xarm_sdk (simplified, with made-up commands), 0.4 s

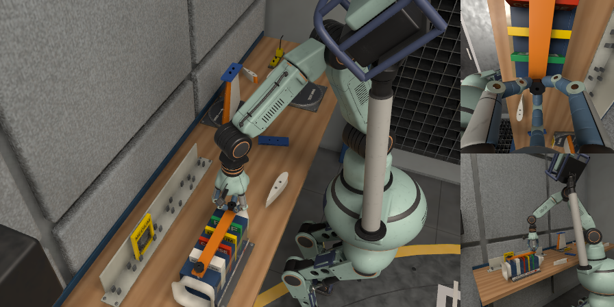R 277 337 171, 1 0 -100, 89 -45 1, 20, tips 0 -17 145, 16 8 145, -16 10 145. Base. Camera -34 1083 1148, 28 -67 -69, -92 -39 0
arm.set_servo_cartesian([276.7, 337.1, 170.9, 179.6, -0.1, 63.3])
arm.set_gripper_position(118)
arm.move_thumb(0.0, -17.4, 144.7)
arm.move_index(15.7, 8.3, 145.5)
arm.move_middle(-15.6, 9.7, 145.2)
base.move(0.0, 0.0, 0.0)

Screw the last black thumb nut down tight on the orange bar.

arm.set_servo_cartesian([275.4, 335.2, 171.9, 180.1, 0.1, 12.5])
arm.set_gripper_position(140)
arm.move_thumb(0.0, 11.0, 126.3)
arm.move_index(-23.0, -9.1, 112.5)
arm.move_middle(20.0, -13.5, 113.2)
base.move(-0.1, 0.1, 0.0)
